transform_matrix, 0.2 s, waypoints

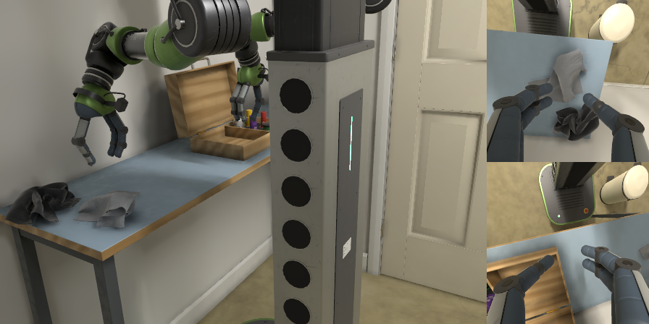R 202 -206 146, 2 21 -98, 9 97 21, 41, tips 0 -29 145, 12 28 146, -12 29 147. L 291 234 150, 0 0 -100, 1 100 0, 45, tips 0 32 145, 12 -31 146, -12 -31 147. Base. Camera -485 834 443, 53 -78 -33, -83 -55 -4
right matrix: -0.996 0.085 0.020 0.202 0.087 0.975 0.206 -0.206 -0.001 0.207 -0.978 0.146; gripper: 0.041; thumb: 0.000 -0.029 0.145; index: 0.012 0.028 0.146; middle: -0.012 0.029 0.147
left matrix: -1.000 0.006 0.001 0.291 0.006 1.000 0.003 0.234 -0.001 0.003 -1.000 0.150; gripper: 0.045; thumb: 0.000 0.032 0.145; index: 0.012 -0.031 0.146; middle: -0.012 -0.031 0.147
base: 0.000 0.000 0.000

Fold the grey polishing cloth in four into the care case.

right matrix: -0.996 0.085 0.019 0.202 0.088 0.974 0.207 -0.206 -0.001 0.208 -0.978 0.112; thumb: 0.000 -0.030 0.145; middle: -0.012 0.030 0.146
left matrix: -1.000 0.006 0.001 0.291 0.006 1.000 0.003 0.234 -0.001 0.003 -1.000 0.117; gripper: 0.046; thumb: 0.000 0.033 0.145
